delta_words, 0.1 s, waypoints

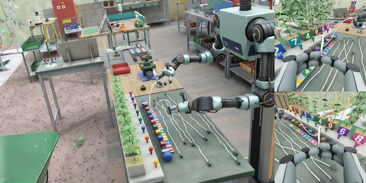R 71 692 1685, -63 44 -64, -75 -14 64, 2, tips 0 -11 129, 12 6 130, -12 10 130. L 99 710 1358, -70 34 62, 69 10 72, 2, tips 0 10 129, 12 -7 131, -12 -11 131. Base. Camera 843, -5 40 92, 99 12 0

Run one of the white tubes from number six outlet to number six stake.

R left 45 up 9 near 4 tipnear 8 cw 6 tipleft 4 close 2t500522483i500481487m500482488 L left 69 down 12 away 45 tipaway 10 ccw 1 tipleft 6 close 2t500478483i500519487m500520487 B500501500
